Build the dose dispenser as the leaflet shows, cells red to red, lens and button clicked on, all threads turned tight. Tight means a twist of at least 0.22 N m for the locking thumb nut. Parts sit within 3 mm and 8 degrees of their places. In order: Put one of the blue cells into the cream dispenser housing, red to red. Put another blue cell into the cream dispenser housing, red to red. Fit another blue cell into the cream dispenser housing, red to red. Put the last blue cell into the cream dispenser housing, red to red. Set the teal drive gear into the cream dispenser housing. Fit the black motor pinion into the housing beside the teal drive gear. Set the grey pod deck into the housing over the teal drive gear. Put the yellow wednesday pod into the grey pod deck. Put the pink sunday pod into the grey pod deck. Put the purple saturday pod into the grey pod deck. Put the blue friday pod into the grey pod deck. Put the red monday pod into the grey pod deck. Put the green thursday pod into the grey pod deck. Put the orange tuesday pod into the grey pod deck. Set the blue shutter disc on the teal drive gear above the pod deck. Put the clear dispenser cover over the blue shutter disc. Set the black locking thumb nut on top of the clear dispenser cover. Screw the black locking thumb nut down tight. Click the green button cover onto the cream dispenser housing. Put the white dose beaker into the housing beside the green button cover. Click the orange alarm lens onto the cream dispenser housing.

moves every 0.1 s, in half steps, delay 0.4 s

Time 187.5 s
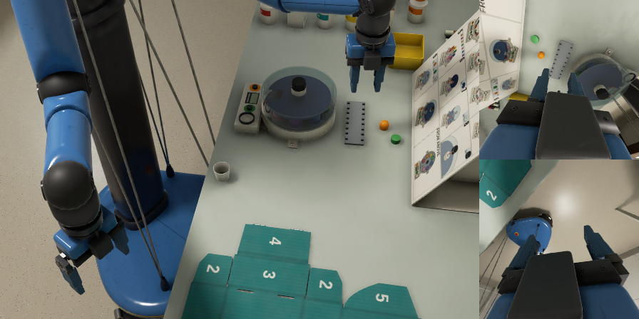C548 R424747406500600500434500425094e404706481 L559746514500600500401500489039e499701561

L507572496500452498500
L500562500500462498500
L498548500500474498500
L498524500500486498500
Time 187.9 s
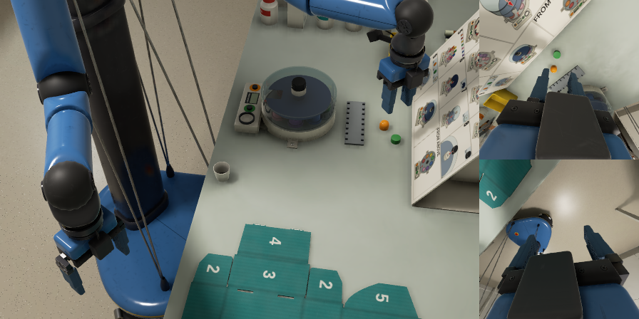C548 R424747406500600500434500425094e405706481 L573757508499600500417500445039e509695555

L498506500
L500500500
hold
L500502500
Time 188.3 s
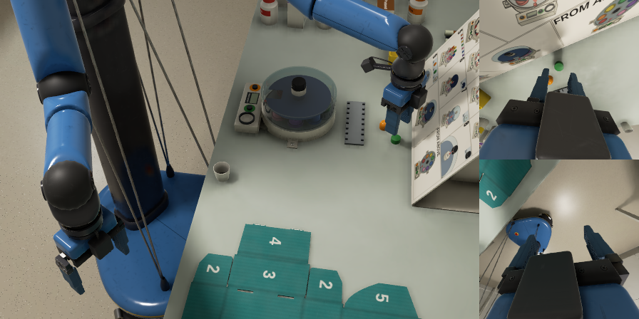C548 R424747406500600500434500425094e404706481 L573769508500600501434500425039e510694554

L502518500
L502534500
L502538500
L500534500
L500518500
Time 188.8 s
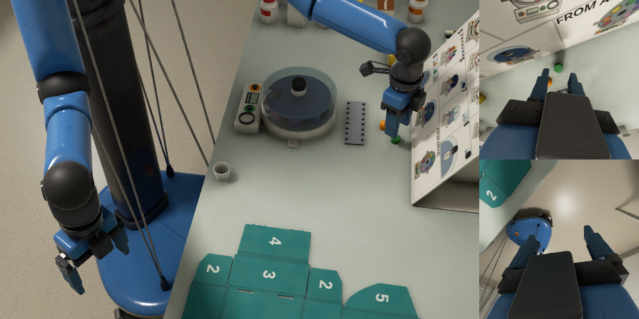C548 R424747406500600500434500425094e405706481 L574770508500600500434500425039e511693553

hold
hold
L499500502500500500472
hold
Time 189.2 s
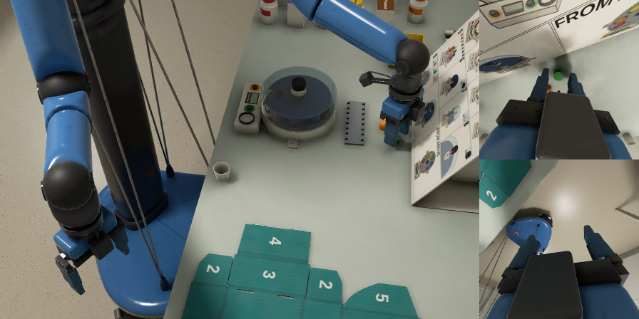C548 R424747406500600500434500425094e405706481 L574778508500600500434500425039e513691552

hold
hold
hold
L500498500
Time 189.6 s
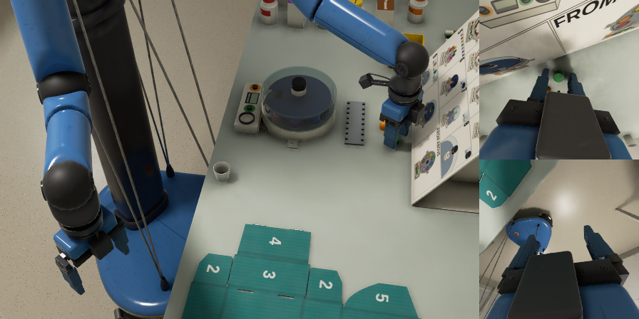C548 R424747406500600500434500425094e405706481 L574778508500600500434500425039e513691552

hold
hold
hold
L500472500
